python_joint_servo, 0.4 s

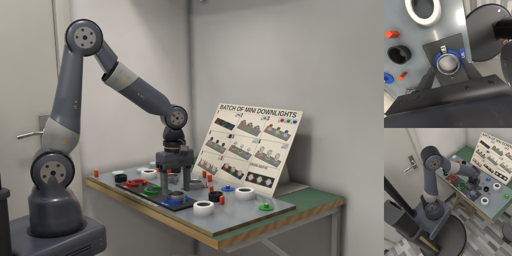R joints 34 21 107 0 52 71, 351 -196 55, 0 0 -100, -97 25 0, 69. Torso joints 425. Base. Camera -649 -1051 453, 78 61 -16, 61 -79 -3
arm.servo_j([0.593, 0.375, 1.860, -0.001, 0.910, 1.235])
arm.gripper.move(0.069)
torso.move(0.425)
base.move(0.000, 0.000, 0.000)

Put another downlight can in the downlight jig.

arm.servo_j([0.474, 0.424, 1.710, -0.003, 1.009, 0.975])
arm.gripper.move(0.074)
